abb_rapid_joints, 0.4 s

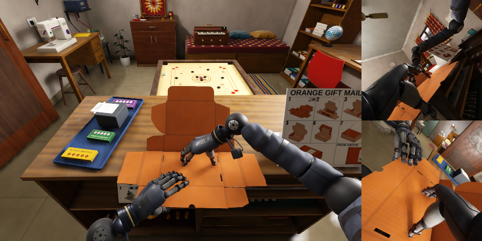R joints 54 33 -60 89 88 -70 -48, 521 -71 15, 1 3 -100, 0 100 3, 96, tips 15 -12 123, 22 106 124, 4 106 125, -13 107 122, -28 104 102. L joints -20 14 -14 124 78 -36 -68, 386 16 28, 47 -62 -62, -38 50 -78, 96, tips 18 15 122, 21 -106 124, 4 -106 125, -12 -107 122, -28 -104 102. Torso joints 615. Base. Head 0 40. Camera 132 0 556, 77 0 -64, 0 -100 0
T_ROB_R: MoveAbsJ [54.3,32.9,-59.6,88.7,87.5,-69.5,-47.7], vmax, fine, tool0;
T_ROB_R: g_MoveTo 96.0;
T_ROB_R: Set_thumb [14.9,-12.3,123.0];
T_ROB_R: Set_index [21.6,105.7,124.2];
T_ROB_R: Set_middle [3.9,105.9,124.8];
T_ROB_R: Set_ring [-12.5,106.7,121.6];
T_ROB_R: Set_little [-28.0,104.4,102.2];
T_ROB_L: MoveAbsJ [-20.2,13.6,-13.9,124.5,78.3,-35.7,-67.7], vmax, fine, tool0;
T_ROB_L: g_MoveTo 96.0;
T_ROB_L: Set_thumb [17.7,15.3,122.0];
T_ROB_L: Set_index [20.9,-105.6,124.2];
T_ROB_L: Set_middle [4.0,-106.0,125.3];
T_ROB_L: Set_ring [-12.4,-106.7,121.5];
T_ROB_L: Set_little [-28.3,-104.3,102.1];
Set_torso [614.8];
Set_base [0.0,0.0,0.0];
Set_head [0.1,40.0];

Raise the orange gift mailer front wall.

T_ROB_R: MoveAbsJ [54.3,32.2,-60.7,87.5,86.5,-70.1,-47.5], vmax, fine, tool0;
T_ROB_R: Set_thumb [15.7,-11.6,123.3];
T_ROB_R: Set_index [22.1,105.9,124.7];
T_ROB_R: Set_middle [3.7,107.5,126.2];
T_ROB_R: Set_ring [-12.6,106.7,121.6];
T_ROB_R: Set_little [-28.2,104.3,102.2];
T_ROB_L: MoveAbsJ [-18.6,12.9,-14.0,123.8,76.9,-36.2,-66.0], vmax, fine, tool0;
T_ROB_L: g_MoveTo 91.8;
T_ROB_L: Set_thumb [14.7,10.9,123.4];
T_ROB_L: Set_index [20.8,-105.8,124.0];
T_ROB_L: Set_middle [4.0,-106.2,125.3];
T_ROB_L: Set_little [-28.3,-104.7,102.7];
Set_torso [612.8];
